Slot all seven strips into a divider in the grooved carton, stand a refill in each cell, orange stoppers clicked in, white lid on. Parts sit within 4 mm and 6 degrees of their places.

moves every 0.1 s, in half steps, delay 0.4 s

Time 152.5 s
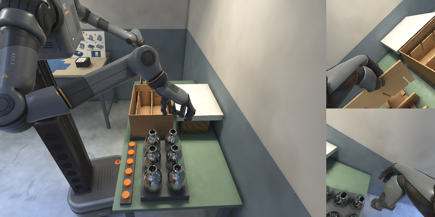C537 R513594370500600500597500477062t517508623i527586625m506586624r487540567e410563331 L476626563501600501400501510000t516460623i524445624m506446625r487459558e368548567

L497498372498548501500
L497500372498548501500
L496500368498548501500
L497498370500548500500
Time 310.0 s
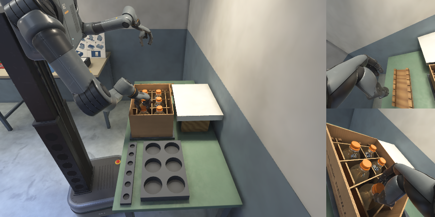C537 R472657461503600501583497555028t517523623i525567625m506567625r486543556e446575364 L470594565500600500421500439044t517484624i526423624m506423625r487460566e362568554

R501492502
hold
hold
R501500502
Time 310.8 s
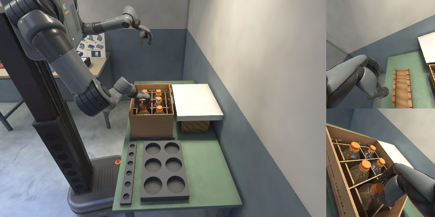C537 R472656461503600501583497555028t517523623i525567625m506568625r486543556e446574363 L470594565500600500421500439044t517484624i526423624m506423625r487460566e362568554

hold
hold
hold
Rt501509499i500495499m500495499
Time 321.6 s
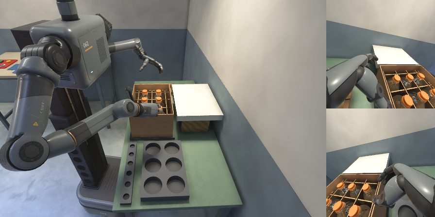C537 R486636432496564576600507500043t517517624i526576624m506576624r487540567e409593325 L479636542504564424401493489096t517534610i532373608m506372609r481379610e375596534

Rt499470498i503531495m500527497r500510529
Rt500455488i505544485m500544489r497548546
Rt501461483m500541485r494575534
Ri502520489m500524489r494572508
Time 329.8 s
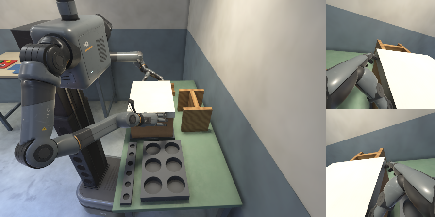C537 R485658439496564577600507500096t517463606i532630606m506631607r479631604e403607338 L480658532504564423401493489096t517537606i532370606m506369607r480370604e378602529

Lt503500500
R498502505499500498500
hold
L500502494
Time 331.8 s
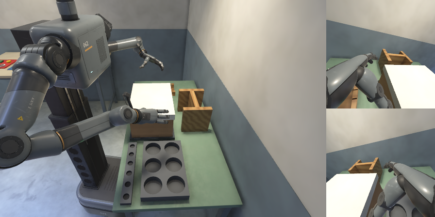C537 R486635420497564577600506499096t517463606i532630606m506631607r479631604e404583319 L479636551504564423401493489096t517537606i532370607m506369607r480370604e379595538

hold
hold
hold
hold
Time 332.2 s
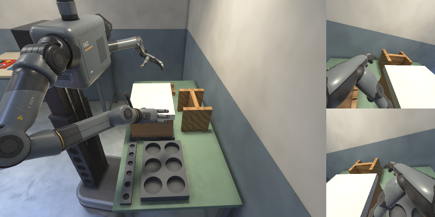C537 R486635420496564577600506499096t517463606i532630606m506631607r479631604e404582319 L479635551504564423401493489096t517537606i532370607m506369607r480370604e379595539

hold
hold
hold
hold
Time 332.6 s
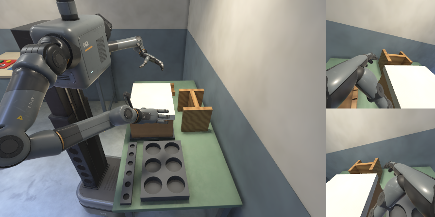C537 R486635420496564577600506499096t517463606i532630606m506631607r479631604e405582319 L479635551504564423401493489096t517537606i532370607m506369607r480370604e379595539

hold
hold
hold
hold
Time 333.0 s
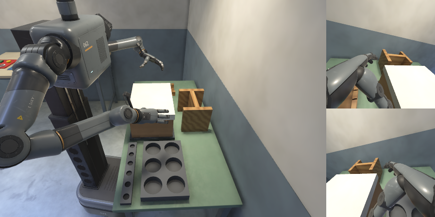C537 R486635420496564577600506499096t517463606i532630606m506631607r479631604e405582319 L479635551504564423401493489096t517537606i532370607m506369607r480370604e379595539

done
